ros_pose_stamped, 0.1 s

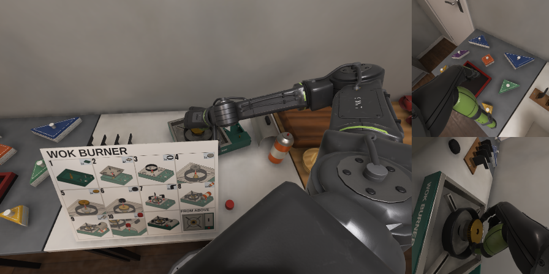R 489 -298 91, 38 -38 -84, 70 71 0, 32, tips 15 14 124, 16 77 125, 6 45 63, -10 43 56, -22 41 51. L 615 330 321, -4 -41 -91, -84 -48 25, 96, tips 15 12 123, 21 -106 124, 4 -106 125, -13 -107 122, -28 -104 102. Base. Head -36 51. Camera 86 -45 615, 51 -37 -78, -59 -81 0
right_pose: {position: {x: 0.4889, y: -0.2978, z: 0.0907}, orientation: {x: 0.363, y: 0.888, z: -0.108, w: 0.260}}
right_gripper: {position: 0.0317}
right_thumb: {thumb_x: 0.0146, thumb_y: 0.0143, thumb_z: 0.1244}
right_index: {index_x: 0.0158, index_y: 0.0774, index_z: 0.1253}
right_middle: {middle_x: 0.0062, middle_y: 0.0447, middle_z: 0.0626}
right_ring: {ring_x: -0.0099, ring_y: 0.0433, ring_z: 0.0557}
right_little: {little_x: -0.0217, little_y: 0.0414, little_z: 0.0512}
left_pose: {position: {x: 0.6151, y: 0.3304, z: 0.3207}, orientation: {x: 0.857, y: -0.471, z: 0.085, w: 0.193}}
left_gripper: {position: 0.0960}
left_thumb: {thumb_x: 0.0150, thumb_y: 0.0120, thumb_z: 0.1231}
left_index: {index_x: 0.0211, index_y: -0.1057, index_z: 0.1242}
left_middle: {middle_x: 0.0040, middle_y: -0.1062, middle_z: 0.1253}
left_ring: {ring_x: -0.0126, ring_y: -0.1069, ring_z: 0.1215}
left_little: {little_x: -0.0282, little_y: -0.1044, little_z: 0.1022}
base: {forward: 0.0000, left: 0.0000, turn_left: 0.000}
head: {pan: -0.627, tilt: 0.888}

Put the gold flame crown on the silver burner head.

right_pose: {position: {x: 0.4890, y: -0.2977, z: 0.0822}, orientation: {x: 0.363, y: 0.888, z: -0.108, w: 0.261}}
right_gripper: {position: 0.0163}
right_thumb: {thumb_x: 0.0162, thumb_y: 0.0357, thumb_z: 0.1211}
right_index: {index_x: 0.0176, index_y: 0.0564, index_z: 0.1212}
right_ring: {ring_x: -0.0100, ring_y: 0.0436, ring_z: 0.0554}
right_little: {little_x: -0.0212, little_y: 0.0410, little_z: 0.0516}
left_pose: {position: {x: 0.6146, y: 0.3304, z: 0.3209}, orientation: {x: 0.856, y: -0.471, z: 0.086, w: 0.193}}
left_thumb: {thumb_x: 0.0150, thumb_y: 0.0119, thumb_z: 0.1231}
base: {forward: -0.0002, left: -0.0002, turn_left: 0.000}
